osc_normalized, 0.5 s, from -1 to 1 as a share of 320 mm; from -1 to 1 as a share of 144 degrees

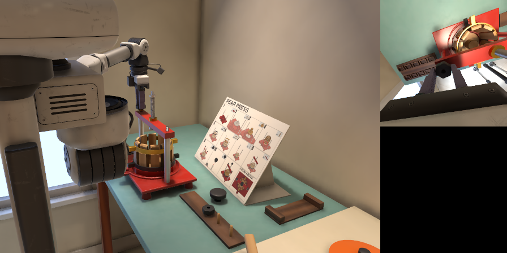R 558 571 1019, 1 0 -100, -12 -99 0, 37. Base. Camera 106 -592 1349, 48 82 -32, 87 -50 2

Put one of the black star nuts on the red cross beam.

[0.002, 0.003, -0.001, 0.003, 0.005, -0.420, 1.00, 0.000, 0.000, 0.000]
